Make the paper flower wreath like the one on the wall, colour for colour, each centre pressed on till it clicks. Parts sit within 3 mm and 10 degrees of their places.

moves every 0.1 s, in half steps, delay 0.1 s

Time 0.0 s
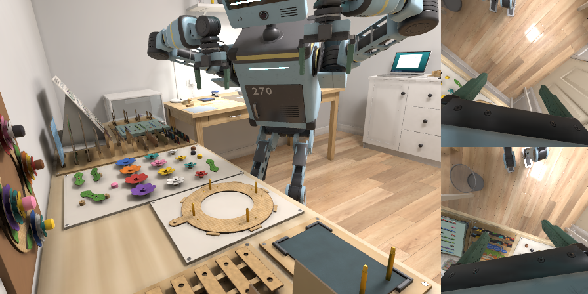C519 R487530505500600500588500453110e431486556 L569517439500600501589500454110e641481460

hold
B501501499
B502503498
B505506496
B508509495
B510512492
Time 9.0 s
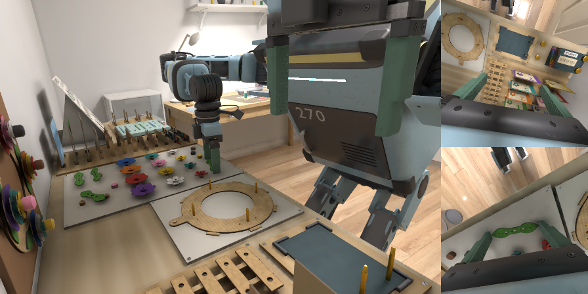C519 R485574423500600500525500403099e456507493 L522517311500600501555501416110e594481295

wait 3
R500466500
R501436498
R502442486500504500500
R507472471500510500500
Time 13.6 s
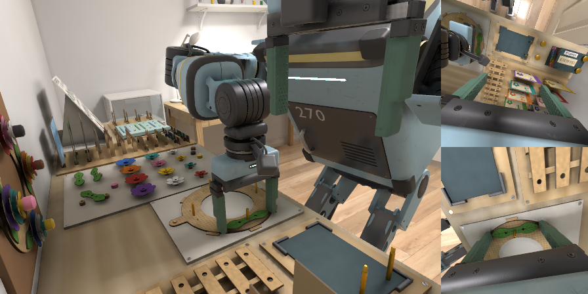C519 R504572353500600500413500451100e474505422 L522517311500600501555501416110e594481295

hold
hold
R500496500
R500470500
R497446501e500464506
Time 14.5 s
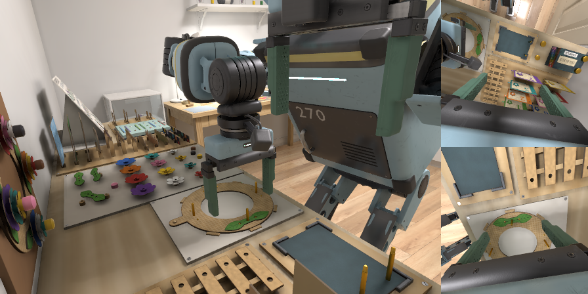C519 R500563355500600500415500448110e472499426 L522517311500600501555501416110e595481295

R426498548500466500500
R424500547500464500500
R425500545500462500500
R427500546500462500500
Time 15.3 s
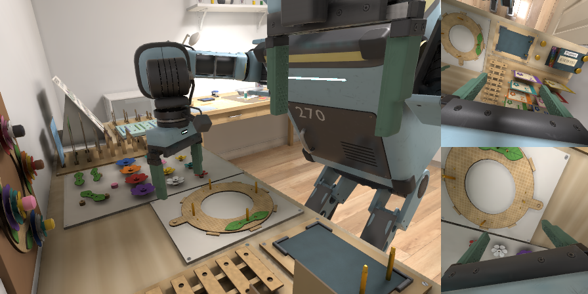C519 R469562375500600500452500412110e459502450 L522517311500600501555501416110e595481295

R427500546500464500500
R427500546500462500500
R425500545500462500500
R427500546500462500500
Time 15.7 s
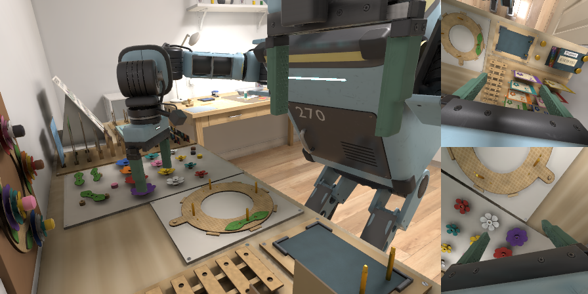C519 R453563385500600500478500402110e456503461 L522517311500600501555501416110e595481295

R427500546500462500500
R427500546499464502500
R425500545499464502500
R424500547500462500500
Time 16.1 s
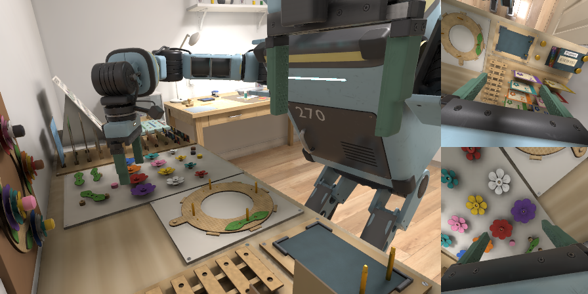C519 R437563395500600500506500400110e454505470 L522517311500600501555501416110e595481295

R427500546502462501500e499498516
R427500546502462501500
R427500546499464502500
R428502546499466502500
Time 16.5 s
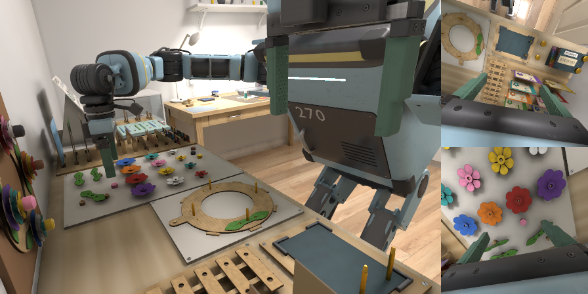C519 R421563406500600500534500406110e454505474 L522517311500600501555501416110e594481295

R435510540500472500500
R446518531500482500500
R464520522499490502500
R476516515
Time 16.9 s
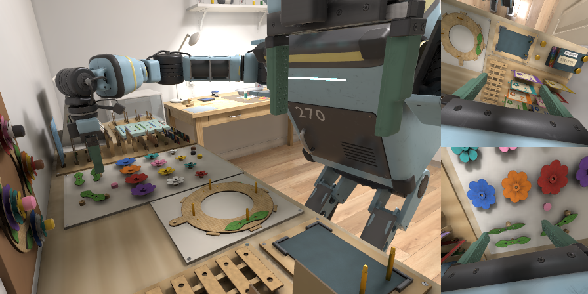C519 R408565414501600500552499414110e454508475 L522517311500600501555501416110e594481295

R489510507
hold
hold
R500500500
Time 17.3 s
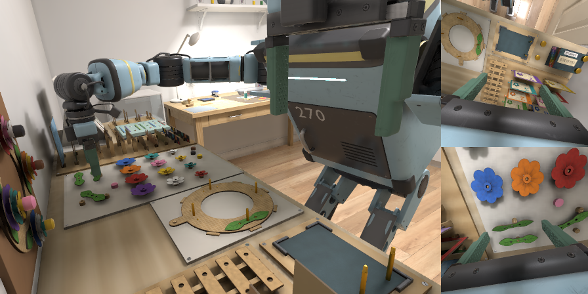C519 R404567417500600500553500415110e454509475 L522517311500600501555501416110e594481295

hold
R498508506
R498516508
R498524508501498498500
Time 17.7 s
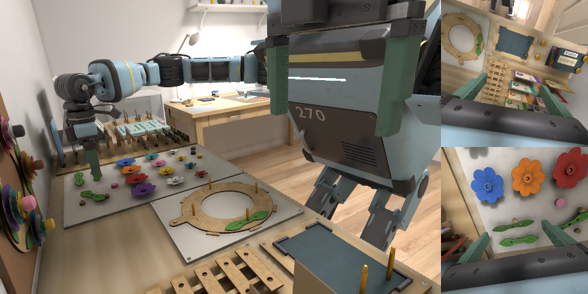C519 R404568417500600500553500415110e454509475 L522517311500600501555501416110e594481295

R499522502
R500516500
R500510500
hold
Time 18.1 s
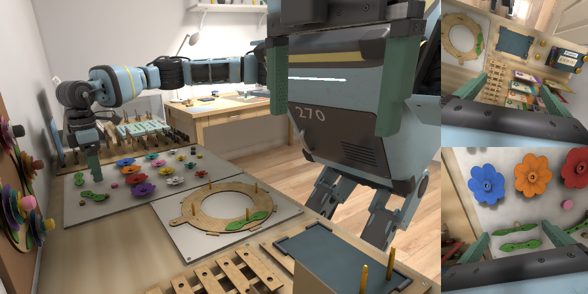C519 R404572418501600500554500416110e454511475 L522517311500600501555501416110e594481295

hold
R500500500499500502497
hold
hold
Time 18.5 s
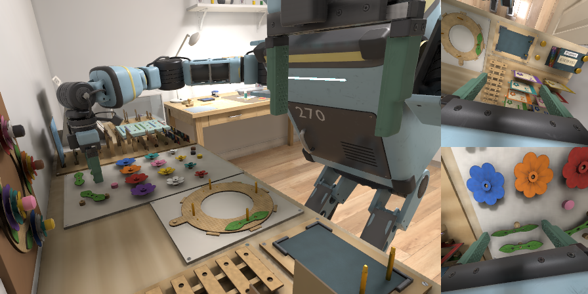C519 R404573418500600500554500416107e454511476 L522517311500600501555501416110e594481295

R500498500500500500497
hold
R500500500500500500497
hold
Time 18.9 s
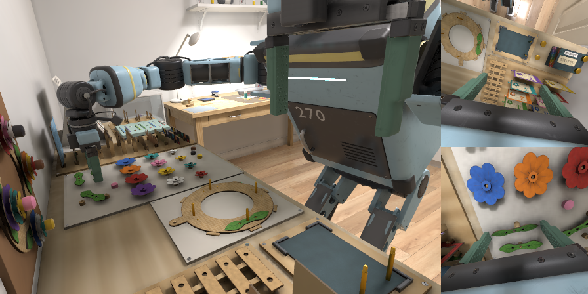C519 R404572418500600500554500416101e454511476 L522517311500600501555501416110e594481295

R500500500500500500497
hold
hold
hold
R500500500500500500497
R500500500500500500496
R500500500500500500508
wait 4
R498492499
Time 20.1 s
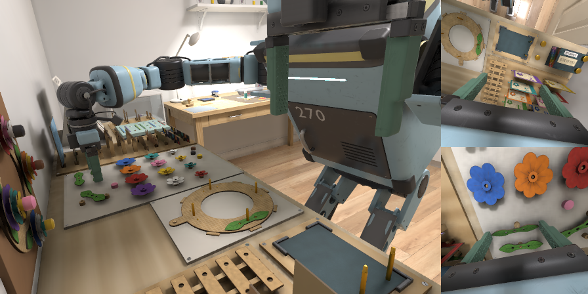C519 R404572418500600500554500416099e454511476 L522517311500600501555501416110e594481295

R498486499
R495482494
R495486490
R494498487
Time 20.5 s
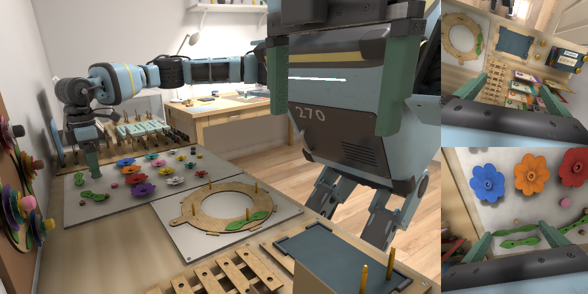C519 R403569417500600499554500416099e454510475 L522517311500600501555500416110e594481295

R494514487
R496522492
R499522497
R497516501
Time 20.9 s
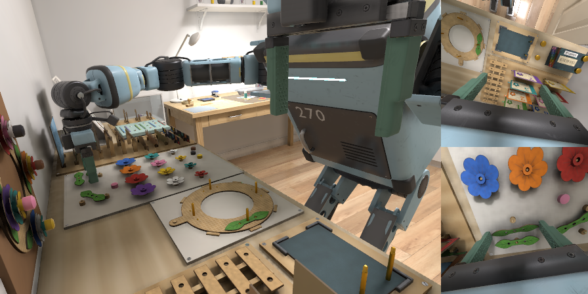C519 R402572415500600500554500416099e454511472 L522517311500600501555500416110e594481295

R500510500
R500504500
hold
hold
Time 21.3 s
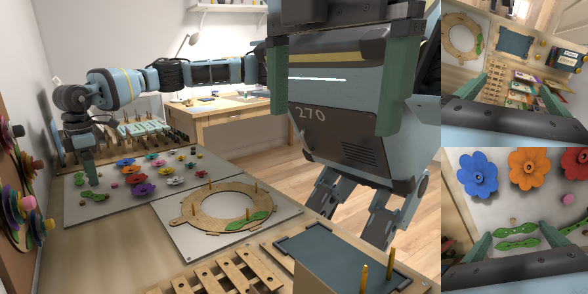C519 R402574415500600500554500416099e454512471 L522517311500600501555501416110e594481295

R500466500
R503434499
R514438490
R532472479
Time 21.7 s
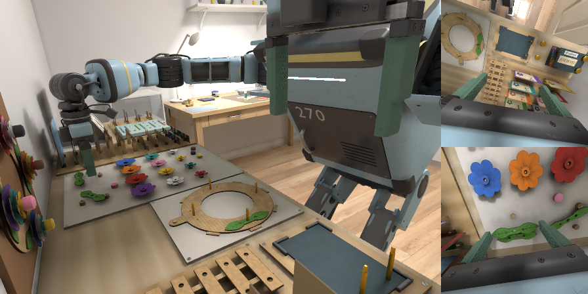C519 R403565415500600499554500416099e454509472 L522517311500600501555501416110e594481295

R555490461501502498500e501486498
R571494447e502488494
R584496441500502500500e501492490
R584498441e502490482
